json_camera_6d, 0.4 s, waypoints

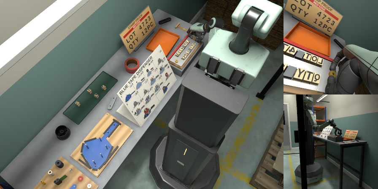R 366 -386 1778, 2 50 87, -63 -67 40, 6, tips 18 37 128, 25 72 130, 8 54 75, -13 51 67. Base. Camera 2296, -2 -50 -87
{"arm": {"position": [0.366, -0.386, 1.778], "rotation": [-0.780, 0.549, -0.299, -0.625, -0.671, 0.399], "gripper": 0.006, "thumb": [0.018, 0.037, 0.128], "index": [0.025, 0.072, 0.130], "middle": [0.008, 0.054, 0.075], "ring": [-0.013, 0.051, 0.067]}, "base": [0.000, 0.000, 0.000]}

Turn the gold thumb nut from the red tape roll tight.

{"arm": {"position": [0.369, -0.387, 1.780], "rotation": [-0.786, 0.544, -0.295, -0.618, -0.674, 0.403], "gripper": 0.011, "thumb": [0.017, 0.034, 0.129], "index": [0.024, 0.075, 0.130], "middle": [0.008, 0.054, 0.076], "ring": [-0.013, 0.051, 0.068]}, "base": [0.000, 0.000, 0.000]}
